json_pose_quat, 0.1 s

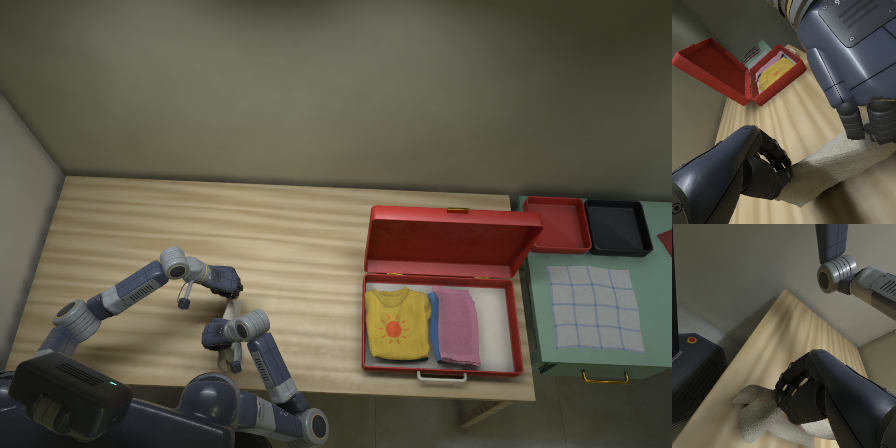R 298 -153 905, 0 0 -100, 12 99 0, 1, tips 15 44 122, 21 59 125, 3 59 125, -12 54 122, -28 56 109. L 455 -162 905, 0 0 -100, -2 100 0, 0, tips 16 -45 122, 19 -60 126, 4 -54 124, -13 -51 122, -28 -54 109. Base. Camera -108 -444 2450, 46 -2 -89, 0 -100 3
{"right": {"position": [0.298, -0.153, 0.905], "rotation": [0.001, 0.060, 0.998, 0.000], "gripper": 0.001, "thumb": [0.015, 0.044, 0.122], "index": [0.021, 0.059, 0.125], "middle": [0.003, 0.059, 0.125], "ring": [-0.012, 0.054, 0.122], "little": [-0.028, 0.056, 0.109]}, "left": {"position": [0.455, -0.162, 0.905], "rotation": [0.000, -0.008, 1.000, -0.002], "gripper": 0.000, "thumb": [0.016, -0.045, 0.122], "index": [0.019, -0.060, 0.126], "middle": [0.004, -0.054, 0.124], "ring": [-0.013, -0.051, 0.122], "little": [-0.028, -0.054, 0.109]}, "base": [0.000, 0.000, 0.000]}

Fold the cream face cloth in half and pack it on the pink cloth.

{"right": {"position": [0.297, -0.153, 0.899], "gripper": 0.000, "thumb": [0.018, 0.068, 0.110], "index": [0.020, 0.042, 0.118], "middle": [0.004, 0.051, 0.121], "ring": [-0.013, 0.054, 0.122]}, "left": {"position": [0.455, -0.163, 0.899], "rotation": [0.001, -0.008, 1.000, -0.002], "thumb": [0.019, -0.067, 0.109], "index": [0.020, -0.040, 0.118], "middle": [0.005, -0.049, 0.121]}}
